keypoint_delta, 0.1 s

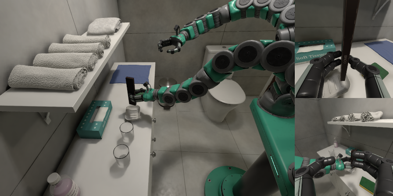R 75 301 753, -73 21 -65, -67 1 74, 36, tips 0 -27 130, 12 26 130, -12 26 131. L -105 525 671, -87 28 40, 42 -1 91, 10, tips 0 14 146, 12 -13 147, -12 -13 147. Camera 656, -2 64 77, 100 4 0

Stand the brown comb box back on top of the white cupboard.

R514477518493509507493509519t500500500i500500500m500500500 L470502555490499481500499498t500492497i500506498m500506498
